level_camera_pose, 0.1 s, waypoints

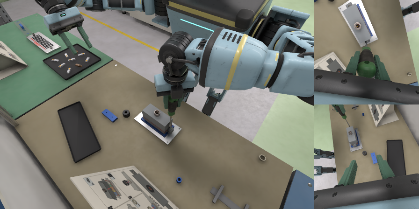R -271 339 529, 46 75 -47, -71 -1 -70, 49. L 47 447 358, 0 100 0, 99 0 16, 33. Base. Camera 1504, -1 78 62, 100 1 0
R432585382546575453429499430049 L512612339500600500599500516033 B500500500

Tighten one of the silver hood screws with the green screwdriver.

R432585382545576453428499430049 L511612339500600500546500589000
